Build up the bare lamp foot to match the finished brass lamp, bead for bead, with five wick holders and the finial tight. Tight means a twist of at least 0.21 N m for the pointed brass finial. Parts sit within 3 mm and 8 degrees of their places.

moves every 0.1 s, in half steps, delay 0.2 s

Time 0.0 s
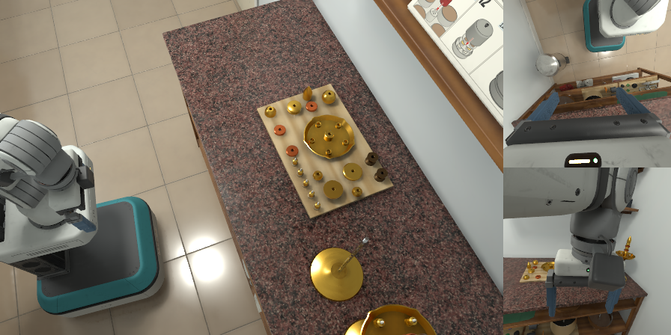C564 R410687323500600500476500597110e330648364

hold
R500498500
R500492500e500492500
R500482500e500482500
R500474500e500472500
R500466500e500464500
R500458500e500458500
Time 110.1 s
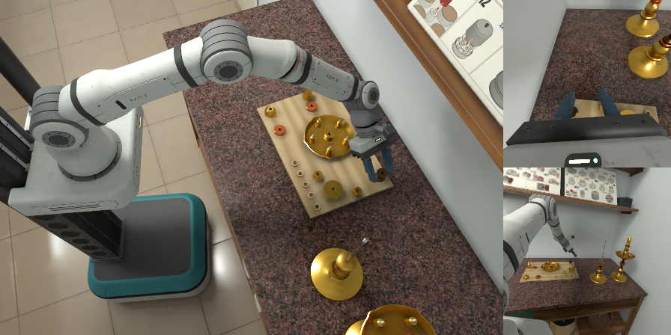C564 R585734359534575443415500448047e486642382

R519542520501492499500
R510528510
R503516503
R501508501
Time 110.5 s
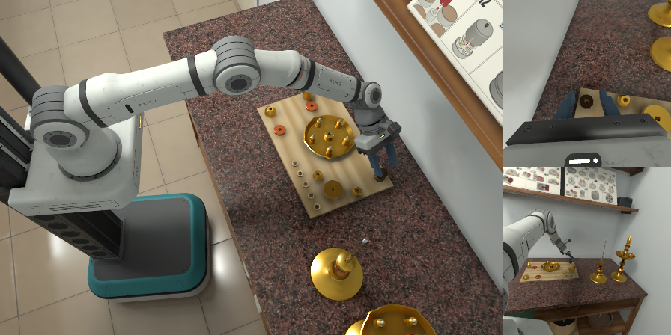C564 R592744367538575446419500442047e489656386

hold
hold
hold
R499504499
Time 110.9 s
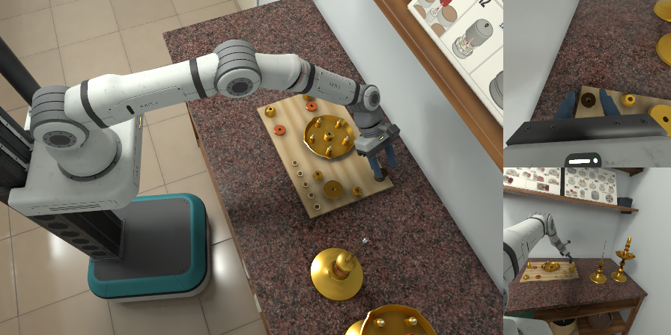C564 R593747367539575446419500441047e490658386

R499512499
R499526499
R500536500
R500538500
R500534500
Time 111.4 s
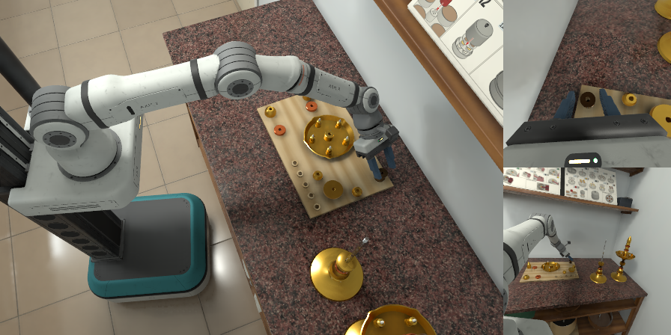C564 R592749367539575446419500441047e490660386

R499524499
R499514499
R500504500
R500500500
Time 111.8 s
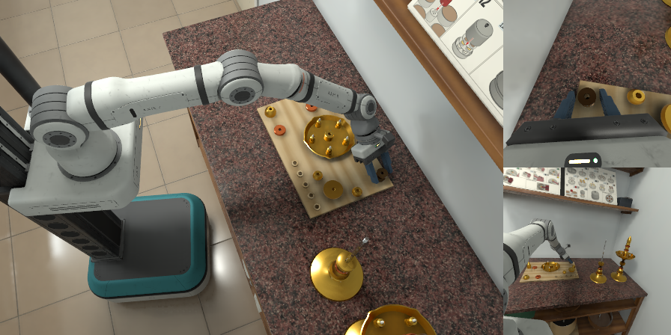C564 R592757367539575446419500441047e491666386

hold
R500498500500500500474
hold
hold
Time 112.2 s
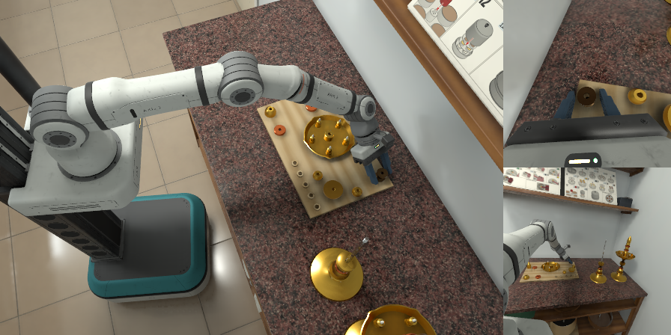C564 R592757367539575446419500441047e491666386

hold
hold
hold
hold
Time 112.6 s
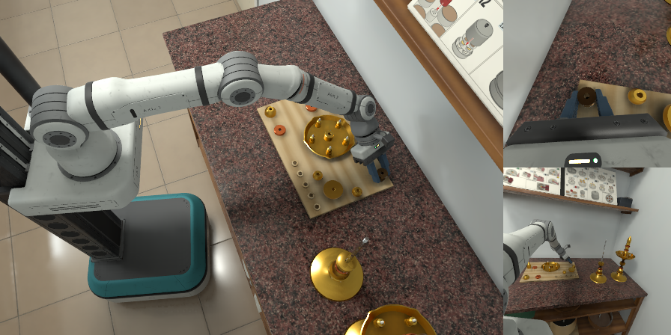C564 R592757367539575446419500441031e491666386

hold
R500492500
R500480500
R499462499
R496444496
R490426485
R481410474
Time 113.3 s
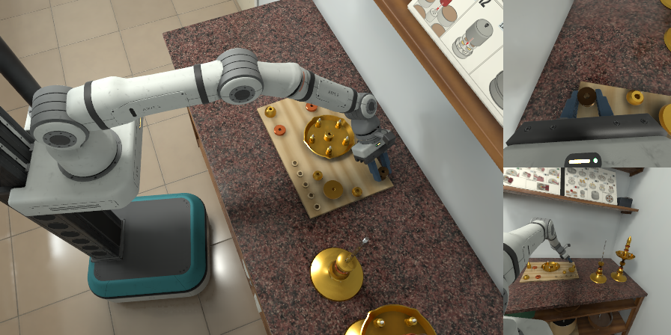C564 R592753367539575446419500441031e490663386

R469400457499504501500
R460394444
R453392432500506500500
R449390428500506500500
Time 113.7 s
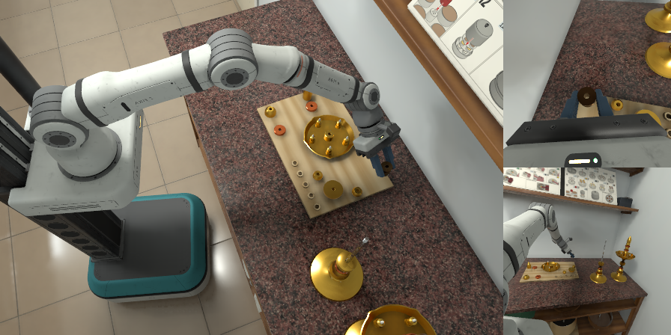C564 R589736362539574446419500442031e487645383

R446392426500506500500
R448392424500508500500
R449394420499508501500
R449396420499508501500
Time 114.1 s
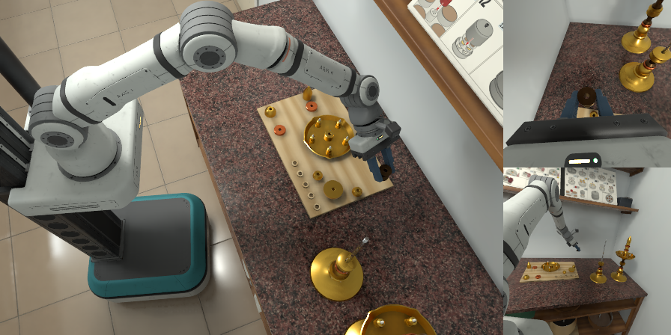C564 R579715348538574445417500444031e478623375

R447398416500510500500
R448400411500512500500
R450408407500512500500
R453418410499514501500
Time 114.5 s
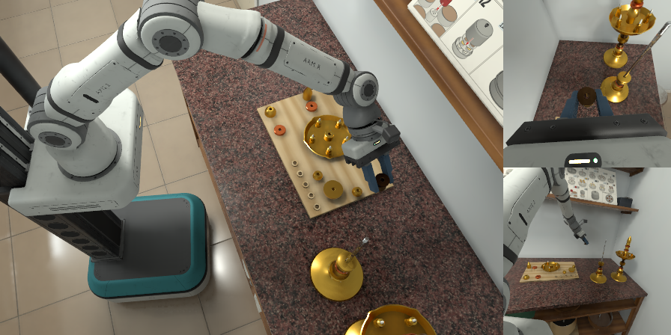C564 R568693331534574442414500449031e466607367

R457434411499516501500
R463448414500518500500
R470470423500518500500
R475486436500518500500
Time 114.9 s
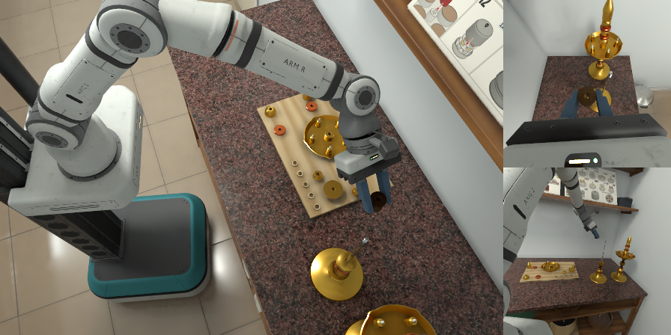C564 R558677313528574439409500458031e457599360

R484500455499516501500
R490508469499512501500
R495512485
R497508494
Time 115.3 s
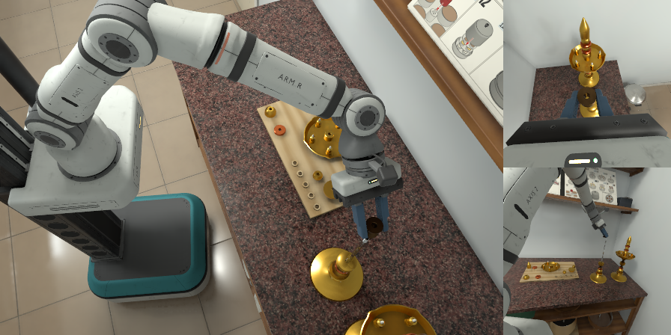C564 R553673299520575437405500469031e456598355

hold
R500500500
hold
hold
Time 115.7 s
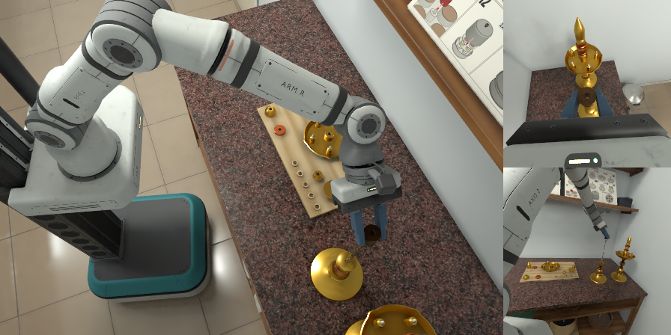C564 R552675297519574436404499472031e457600354

R499502501
R499504501
R500508503
R501510501
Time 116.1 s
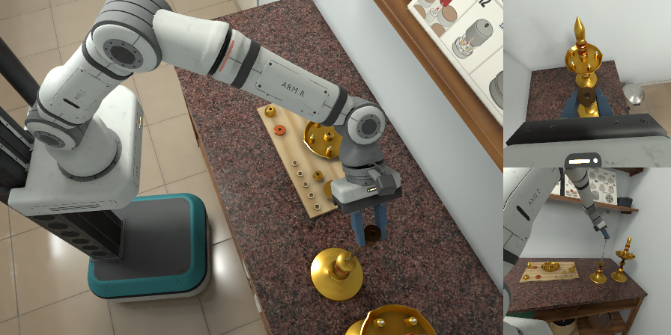C564 R552675297519574436404499472031e457600354

R500510500
R499508499
hold
R500502500
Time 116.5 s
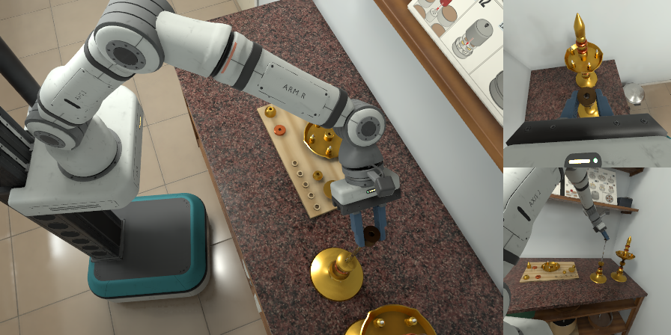C564 R552677297518574436404499472031e457600354

hold
R499500501
R499502501
R499514501
R500532500
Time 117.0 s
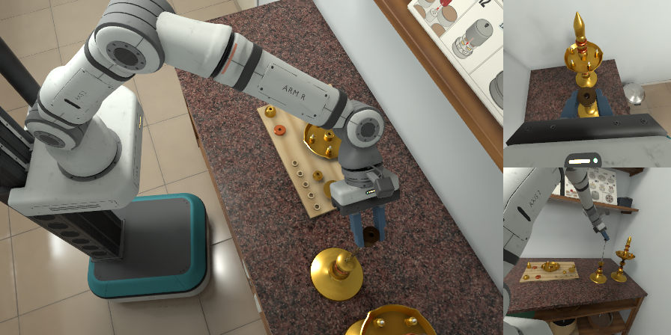C564 R552678297519574436404500472031e458600354

R500562500
R500586500
R499602501
R499608501
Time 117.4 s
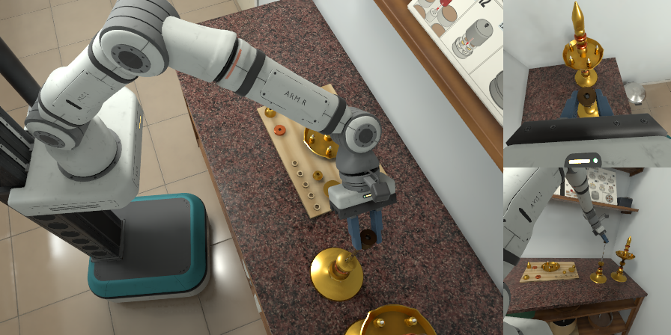C564 R552684297518574436404499472031e460602354

R499608501
R499604501
R499590501
R499570501
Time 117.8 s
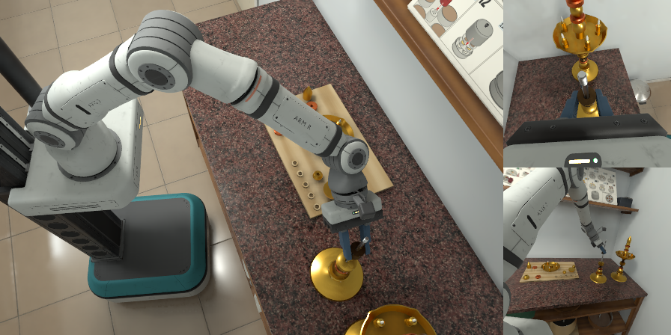C564 R552706297518574436404499472031e467611352

R499542501501500499500
R499518501
R499504501
hold
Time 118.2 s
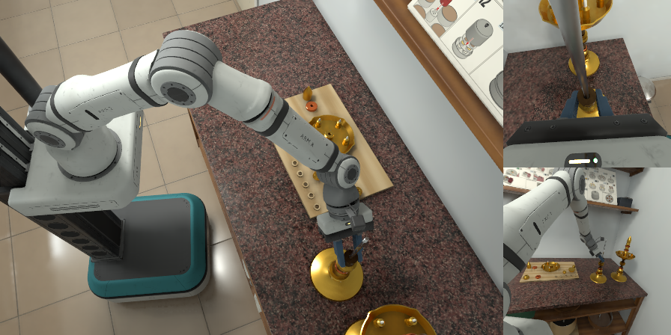C564 R552721297519574436404500472031e473618351

hold
hold
R497500500500500500511
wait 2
R499498501
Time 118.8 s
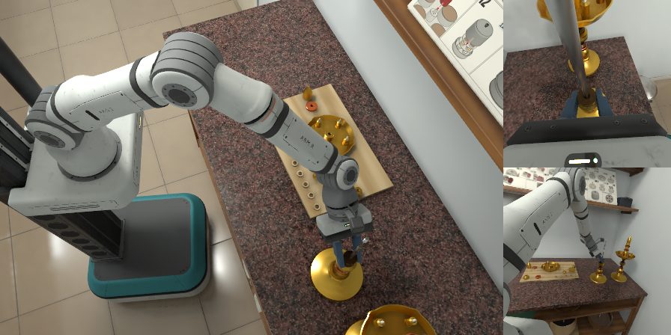C564 R552722297519575436404500472031e473618351

hold
hold
R500496503
R499490507
R495480517
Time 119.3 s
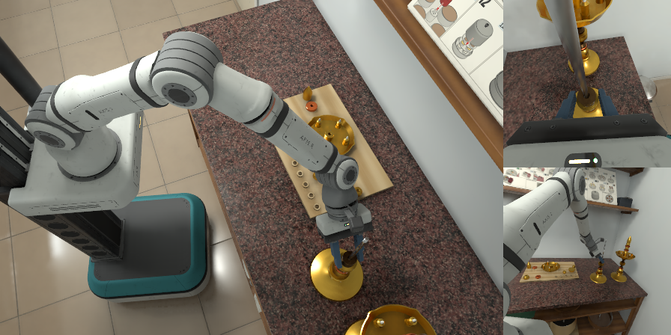C564 R552722297519575436404500472042e473618351

R491468530
R489462544
R490464561
R493482578500502500528
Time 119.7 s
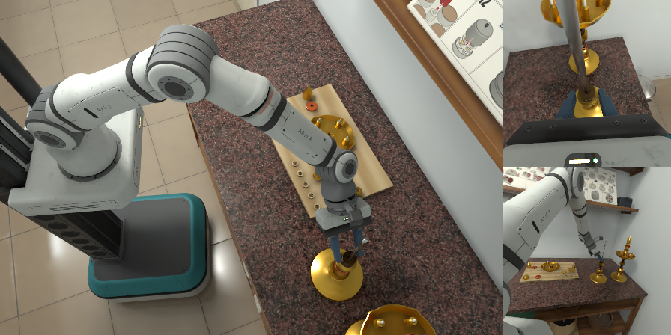C564 R551719301519575436404500472042e471615353

R498502591
R504524596499500501500
R508540600
R510554599
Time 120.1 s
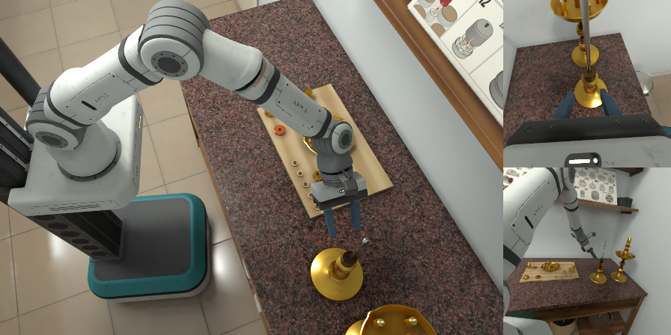C564 R550715316519574436404500472054e469611361

R512560596
R513564591
R513568586
R511568573
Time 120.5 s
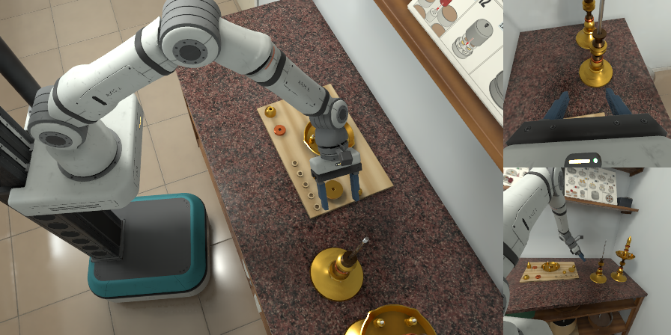C564 R552725336519574436404500472070e474617372

R508566559
R506558541
R504548525
R502534513
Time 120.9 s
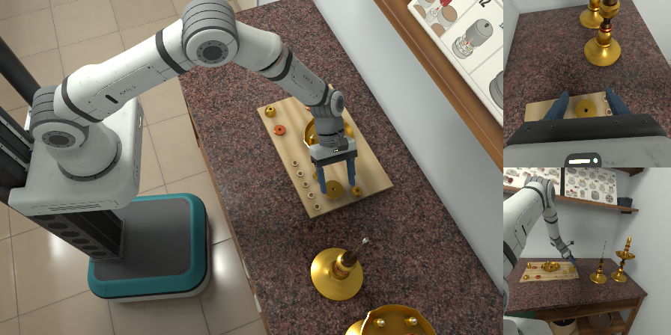C564 R554738352518574436404500472070e480628381

R502520504
R499508501
R499502499
hold
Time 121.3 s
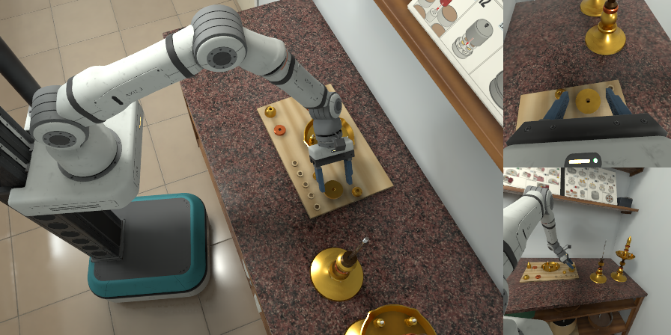C564 R555746355518574436404500472070e483634384

hold
R500508500
R500518500
R500530500
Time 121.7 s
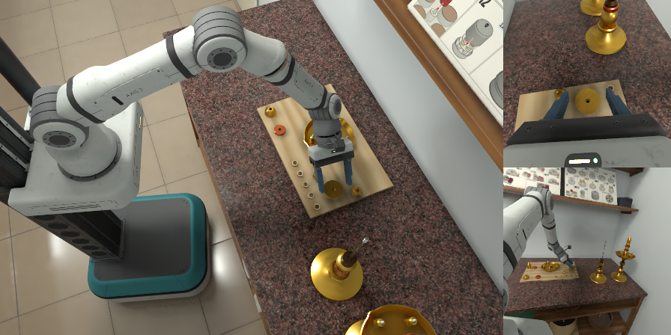C564 R555747355519574436404500472070e483634384

R500536500
R499532499
R500520500
hold
